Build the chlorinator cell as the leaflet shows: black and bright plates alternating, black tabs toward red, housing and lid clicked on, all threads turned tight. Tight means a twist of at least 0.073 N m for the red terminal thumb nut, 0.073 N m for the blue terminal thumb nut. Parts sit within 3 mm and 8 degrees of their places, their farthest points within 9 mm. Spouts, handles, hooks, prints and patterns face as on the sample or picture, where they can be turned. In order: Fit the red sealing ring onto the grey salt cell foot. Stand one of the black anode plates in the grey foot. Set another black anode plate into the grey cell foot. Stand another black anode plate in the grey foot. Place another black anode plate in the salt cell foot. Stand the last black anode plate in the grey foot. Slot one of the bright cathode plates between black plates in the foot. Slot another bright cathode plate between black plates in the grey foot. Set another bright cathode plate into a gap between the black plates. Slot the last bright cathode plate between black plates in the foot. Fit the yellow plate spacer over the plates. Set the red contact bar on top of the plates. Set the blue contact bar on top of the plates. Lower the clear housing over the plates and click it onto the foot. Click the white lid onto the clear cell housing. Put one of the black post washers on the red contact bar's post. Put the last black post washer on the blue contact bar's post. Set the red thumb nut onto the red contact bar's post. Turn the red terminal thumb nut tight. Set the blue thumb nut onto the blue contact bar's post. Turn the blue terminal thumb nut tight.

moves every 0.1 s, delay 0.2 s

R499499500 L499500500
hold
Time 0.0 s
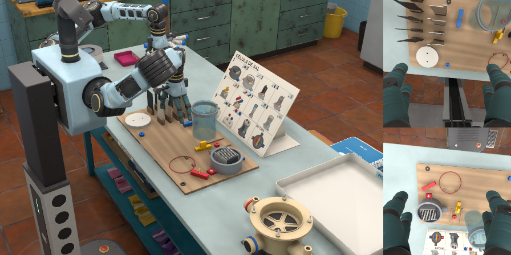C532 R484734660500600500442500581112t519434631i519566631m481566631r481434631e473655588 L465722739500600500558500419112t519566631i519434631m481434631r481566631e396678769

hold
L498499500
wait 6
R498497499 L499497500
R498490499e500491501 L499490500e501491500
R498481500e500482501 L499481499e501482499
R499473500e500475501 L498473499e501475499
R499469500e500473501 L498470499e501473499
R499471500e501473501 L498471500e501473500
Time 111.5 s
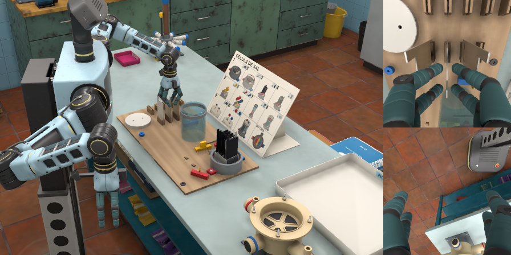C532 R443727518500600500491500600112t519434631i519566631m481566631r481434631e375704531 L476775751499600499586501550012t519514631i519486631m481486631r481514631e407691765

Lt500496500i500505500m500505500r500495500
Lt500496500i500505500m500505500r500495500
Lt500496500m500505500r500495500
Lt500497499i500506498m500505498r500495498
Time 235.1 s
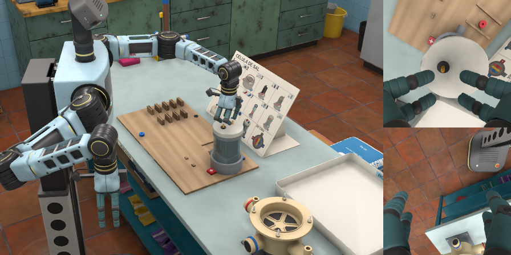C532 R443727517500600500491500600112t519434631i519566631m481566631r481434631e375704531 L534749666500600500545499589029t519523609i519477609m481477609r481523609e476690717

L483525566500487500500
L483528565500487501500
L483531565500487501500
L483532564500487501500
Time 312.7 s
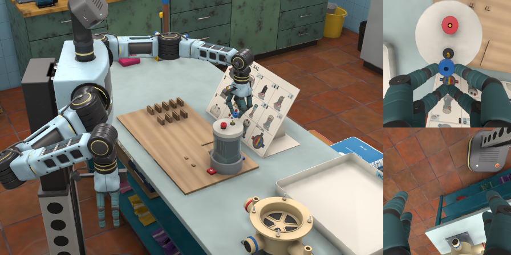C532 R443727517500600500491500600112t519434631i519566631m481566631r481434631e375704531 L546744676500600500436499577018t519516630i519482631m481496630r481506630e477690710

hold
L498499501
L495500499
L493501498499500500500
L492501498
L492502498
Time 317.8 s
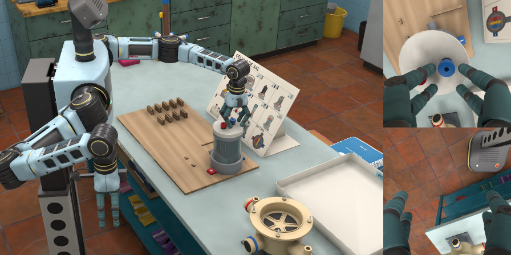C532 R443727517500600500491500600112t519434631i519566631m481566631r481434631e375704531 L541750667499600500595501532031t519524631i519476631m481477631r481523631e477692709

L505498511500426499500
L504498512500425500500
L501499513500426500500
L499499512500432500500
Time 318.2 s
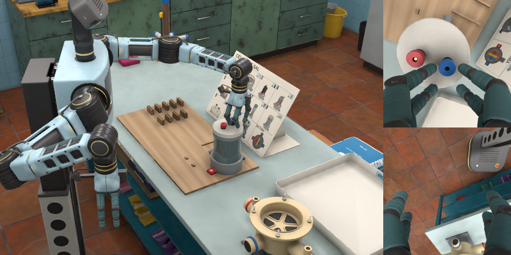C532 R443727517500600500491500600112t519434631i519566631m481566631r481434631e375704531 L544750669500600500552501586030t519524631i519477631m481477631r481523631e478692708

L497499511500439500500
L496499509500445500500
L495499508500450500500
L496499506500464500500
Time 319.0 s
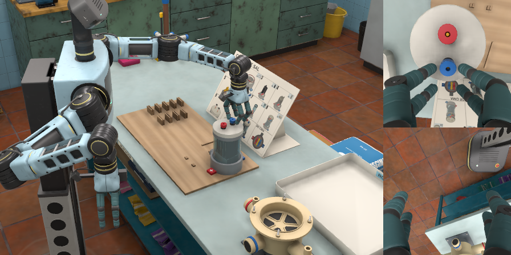C532 R443727517500600500491500600112t519434631i519566631m481566631r481434631e375704531 L543749674500600500439500579030t519524631i519477631m481477631r481523631e477693713

hold
L498499501t500494500i500505500m500505500r500495500
Lt500489500i500510500r500490500
Lt500494500m500505500r500495500
Lt500497500i500501500m500505500r500495500
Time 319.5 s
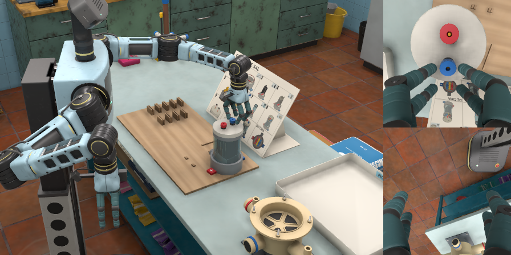C532 R443727517500600500491500600112t519434631i519566631m481566631r481434631e375704531 L543749674500600500437500578029t519523631i519478631m481478631r481522631e477693713

Lt500500499i500499500m500505500r500497500
L498500501500502500500t500494498i500506498m500504499r500496499
L500500499500515500500t500488495i500519493m500514494r500486494
L501500497500532500500t500481492i500529487m500522488r500477488
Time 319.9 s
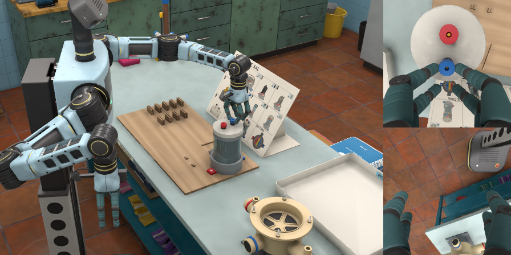C532 R443727517500600500491500600112t519434631i519566631m481566631r481434631e375704531 L543749674500600500437500578021t519518632i519480632m481484631r481515631e477693713

L502499494500550500500t500480491i500531484m500523487r500477487
L501499491500562500500m500516491r500484491
L500499489500570500500
L498499489500573500500
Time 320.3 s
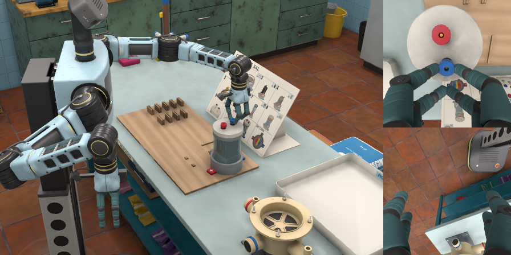C532 R443727517500600500491500600112t519434631i519566631m481566631r481434631e375704531 L544749673500600500460500592017t519516631i519482631m481494627r481505627e477693711

L496499489500575500500
L493499491499574500500
L492499492499568500500
L492499495500561500500
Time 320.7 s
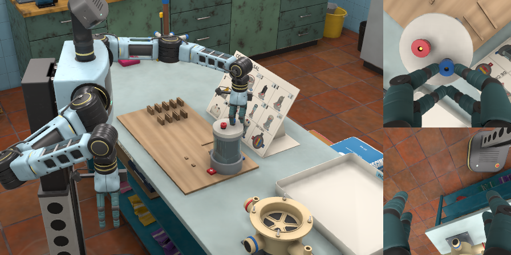C532 R443727517500600500491500600112t519434631i519566631m481566631r481434631e375704531 L544749670499600500525500597017t519516631i519482631m481494627r481505627e478692708

L491499496500555500500
L491499497500550500500
L493499498500536500500
L496499500500521500500
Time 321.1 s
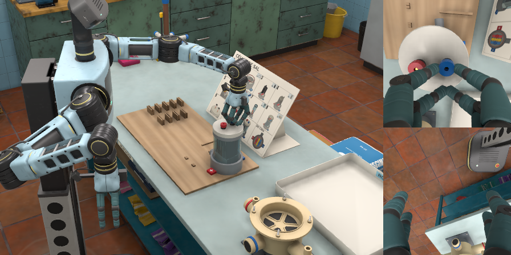C532 R443727517500600500491500600112t519434631i519566631m481566631r481434631e375704531 L542749667499600500587500549017t519516631i519482631m481494627r481505627e477692709

hold
hold
hold
hold
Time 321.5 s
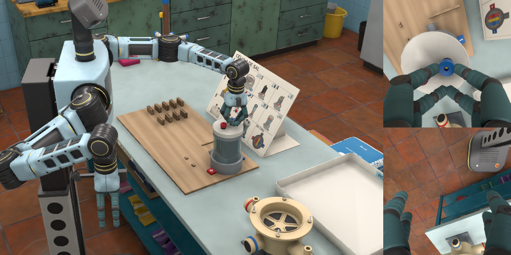C532 R443727517500600500491500600112t519434631i519566631m481566631r481434631e375704531 L540749667499600500598501520017t519516631i519482631m481494627r481505627e477692710

Lt500485495i500524490m500512494r500488494
Lt500495498i500509497m500504498r500496498
Lt500501500i500499500m500499500r500501500
Lt500503500i500497500m500497500r500503500
Lt500505500i500495500m500495500r500505500
Lt500507500i500494500m500490502r500512502
Lt500505500i500497500m500488503r500513503
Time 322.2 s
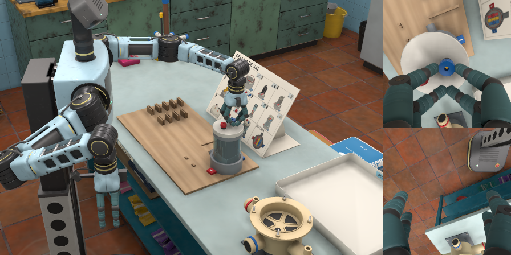C532 R443727517500600500491500600112t519434631i519566631m481566631r481434631e375704531 L540749667499600500598501519022t519518631i519480631m481492627r481507627e477692710

Lt500502500m500490503r500511503
L499500501500497500500m500493502r500507502
L501500501500485500500t500499500m500496501r500504501
L503499503500469500500m500497501r500503501
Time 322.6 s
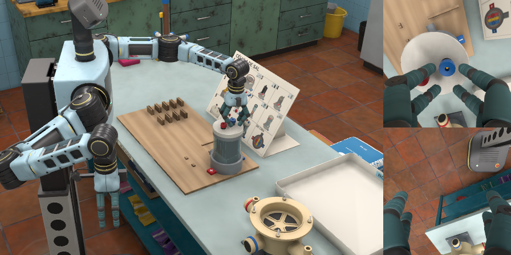C532 R443727517500600500491500600112t519434631i519566631m481566631r481434631e375704531 L540749667499600501598501519032t519524631i519476632m481481630r481519630e477692710

L505499504500451500500
L507499507500438499500
L507499509500430499500
L506499511500426499500
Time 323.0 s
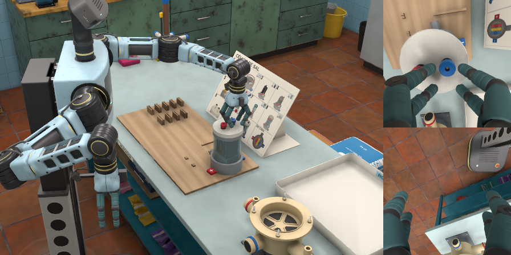C532 R443727517500600500491500600112t519434631i519566631m481566631r481434631e375704531 L541749667499600500590501544031t519523631i519476632m481477631r481523631e478692709

L504499512500425500500
L501499513500426500500
L499499512500432500500
L497499511500439500500
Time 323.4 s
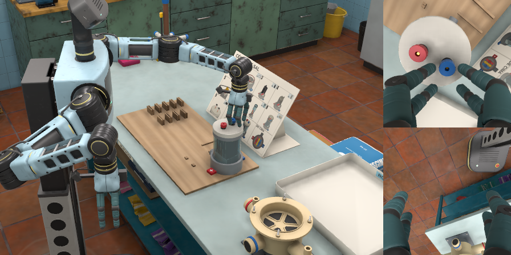C532 R443727517500600500491500600112t519434631i519566631m481566631r481434631e375704531 L544749670500600500533500594031t519523631i519476632m481477631r481523631e478692708

L496499509500445500500
L495499509500450500500
L496500506500464500500
hold
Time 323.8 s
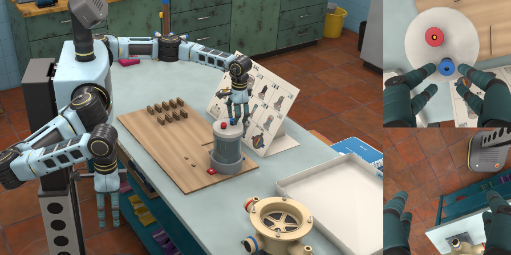C532 R443727517500600500491500600112t519434631i519566631m481566631r481434631e375704531 L544749673500600500464500593031t519523631i519476632m481477631r481523631e477693711

hold
hold
hold
hold
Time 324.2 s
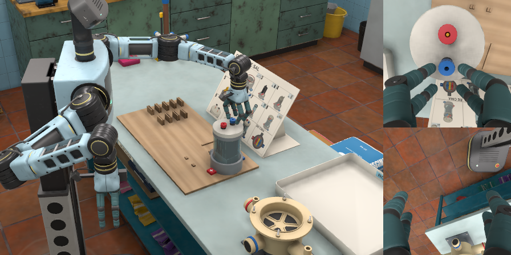C532 R443727517500600500491500600112t519434631i519566631m481566631r481434631e375704531 L543749674500600500438500578031t519523631i519476632m481477631r481523631e477693713

hold
hold
L498499502
L497499502
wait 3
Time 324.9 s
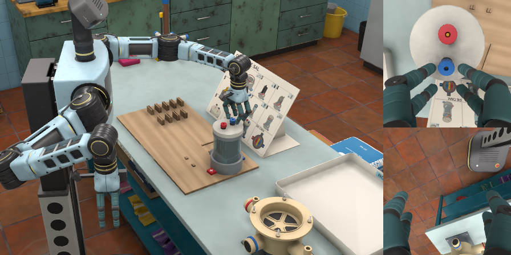C532 R443727517500600500491500600112t519434631i519566631m481566631r481434631e375704531 L543749674500600500437500578031t519523631i519476632m481477631r481523631e477693713

hold
L500500500t500490500i500511500m500505500r500495500
L500500499
L500500499t500495500i500506500m500505500r500495500
Lt500501500i500501499m500505500r500495500
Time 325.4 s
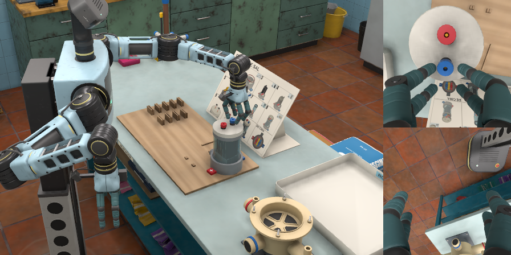C532 R443727517500600500491500600112t519434631i519566631m481566631r481434631e375704531 L543749675500600500437500578028t519521631i519478632m481478631r481522631e476693713

Lm500505500r500495500
L499500501500502499500t500494498i500509497m500505498r500495498
L501500499500515499500t500486495i500519493m500514494r500486494
L502500497500531500500t500480492i500529487m500522488r500478488
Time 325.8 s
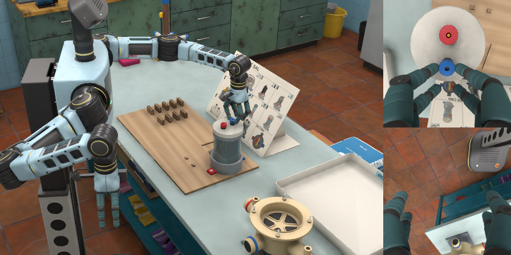C532 R443727517500600500491500600112t519434631i519566631m481566631r481434631e375704531 L543749674500600500437500578022t519519632i519481632m481484631r481516631e477693713

L502499493500549500500t500479491i500531485m500522488r500478488
L501499491500562500500i500532484m500516491r500484491
L500499489499570500500i500531484m500515492r500485492
L498499489499573500500r500486492
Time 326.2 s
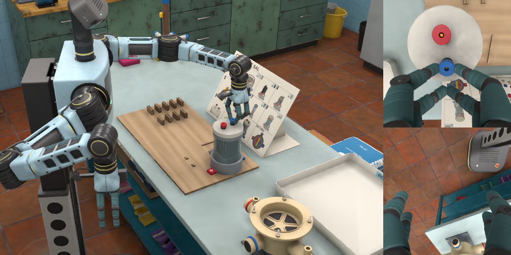C532 R443727517500600500491500600112t519434631i519566631m481566631r481434631e375704531 L544749673500600500460500591017t519516631i519482631m481495626r481505626e477693711

L496500489500575500500t500481491i500530485m500514492
L493500490500574500500
L492499492500568500500
L492499494500561500500
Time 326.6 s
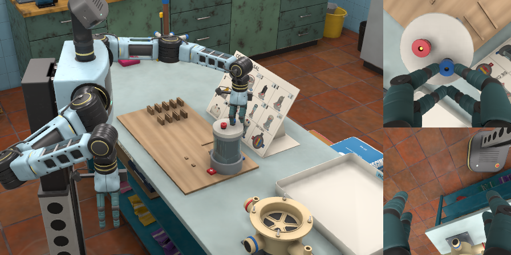C532 R443727517500600500491500600112t519434631i519566631m481566631r481434631e375704531 L544749669499600499535501594017t519516631i519482631m481495627r481505626e478692708

L492499496499555500500t500481492i500531484m500515492r500485492
L491499498499550500500
L493499499500536500500
L495499500500521500500
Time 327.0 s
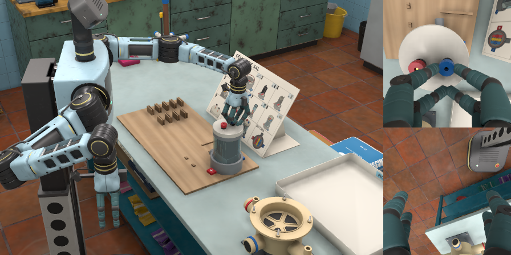C532 R443727517500600500491500600112t519434631i519566631m481566631r481434631e375704531 L542749667499600500587501549017t519516630i519482631m481495627r481505627e478692708

hold
hold
hold
hold
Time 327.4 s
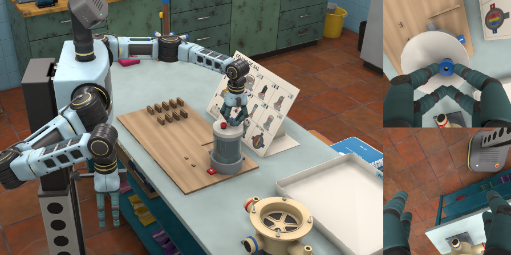C532 R443727517500600500491500600112t519434631i519566631m481566631r481434631e375704531 L540749666499600500598501520017t519516631i519482631m481495627r481505627e477692710

Lt500486494i500524490m500511494r500489494
Lt500495498i500508497m500504498r500496498
Lt500501500i500499500m500499500r500501500
Lt500503500i500497500m500497500r500503500
Lt500505500i500495500m500495500r500505500
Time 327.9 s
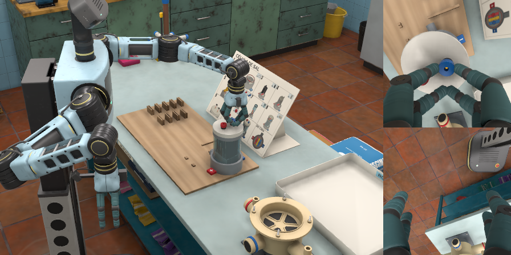C532 R443727517500600500491500600112t519434631i519566631m481566631r481434631e375704531 L540749666499600500598501519019t519516631i519481632m481494627r481506627e477692710

Lt500507500i500494499m500489502r500511502
Li500497499m500488503r500512503
Lt500502500m500489503r500511503
L499500501500498500500i500501500m500493502r500507502
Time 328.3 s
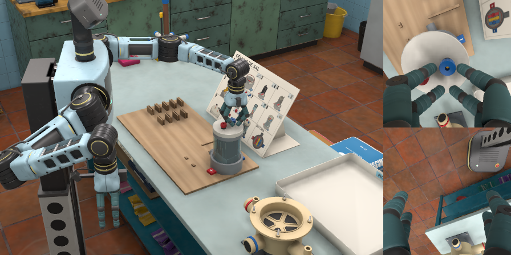C532 R443727517500600500491500600112t519434631i519566631m481566631r481434631e375704531 L540749666499600500598501519030t519523631i519476631m481487628r481513628e477692710

L501500502500485500500m500495501r500505501
L504500503500468500500m500497501r500503501
L506499505500450499500
L507499507500438499500
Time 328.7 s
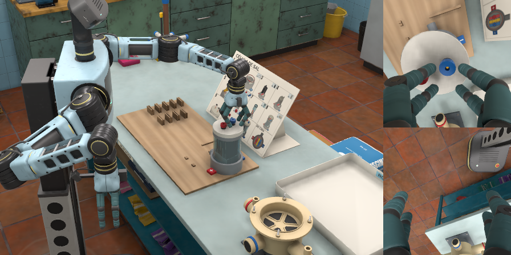C532 R443727517500600500491500600112t519434631i519566631m481566631r481434631e375704531 L541749667499600500596501527031t519524631i519476631m481478630r481522630e477692709

L507499509500431499500
L505499511500427500500
L503499512500425500500
L501499513500426500500
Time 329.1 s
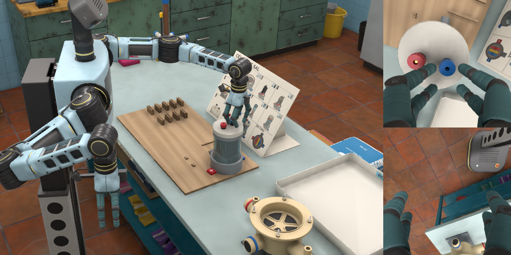C532 R443727517500600500491500600112t519434631i519566631m481566631r481434631e375704531 L543749668500600500560500580031t519524631i519476631m481477631r481523631e478692708

L500500512500432500500
L498500511500439500500
L496500509500445500500
L495499508500450500500
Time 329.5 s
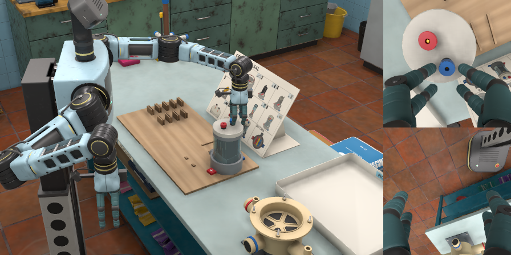C532 R443727517500600500491500600112t519434631i519566631m481566631r481434631e375704531 L544749672500600500487500599031t519524631i519476631m481477631r481523631e477692710

L495499506500464500500
L497499504
hold
hold
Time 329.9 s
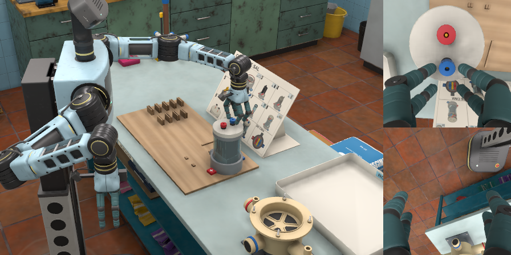C532 R443727517500600500491500600112t519434631i519566631m481566631r481434631e375704531 L543749674500600500441500580031t519524631i519476631m481477631r481523631e477693712

hold
hold
Lt500495500i500506500m500506500r500494500
L499500501t500498500i500503499m500503499r500497499
Lt500493498i500512496m500512496r500488496
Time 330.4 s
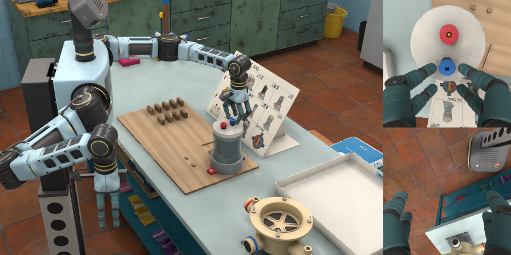C532 R443727517500600500491500600112t519434631i519566631m481566631r481434631e375704531 L543749674500600500437500578031t519523631i519477631m481477631r481523631e477693713

Lt500496500i500505500m500505500r500495500
L498500501t500499501i500503501m500503501r500497501
L498500501500502500500t500502501i500497501m500501502r500500502
L500500499500515500500t500498499i500504499m500502500r500498500
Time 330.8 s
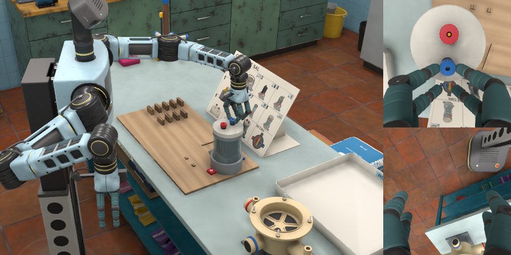C532 R443727517500600500491500600112t519434631i519566631m481566631r481434631e375704531 L543749674500600500437500578021t519519631i519482631m481485630r481515630e477693713

L501501496500531500500t500489496i500515494m500513495r500487495
L502500493500549500500t500482493i500526488m500523488r500477488
L502499491499562500500t500481492i500528486m500524487r500476487
L500499489499570500500t500481492i500528486m500517490r500483490
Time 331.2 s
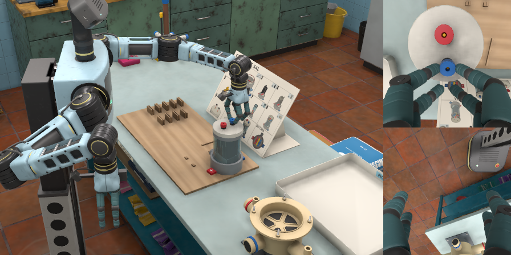C532 R443727517500600500491500600112t519434631i519566631m481566631r481434631e375704531 L543749673499600500453500588019t519518630i519483631m481491629r481509629e477693712

L498499489499574499500
L495499489500575499500
L493499491500574499500t500482493
L492499493500568500500
